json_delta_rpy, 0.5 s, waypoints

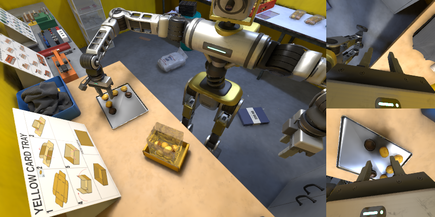R 415 -415 97, 0 0 -100, 34 -94 0, 52. L 287 341 212, 0 0 -100, 99 16 0, 44. Base. Camera 669 180 689, -47 -40 -79, -60 80 -4

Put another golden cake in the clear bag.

{"right": {"position": {"x": 0.2, "y": -2.8, "z": -9.2}, "rotation": {"roll": 0.0, "pitch": 0.0, "yaw": -20.7}}}
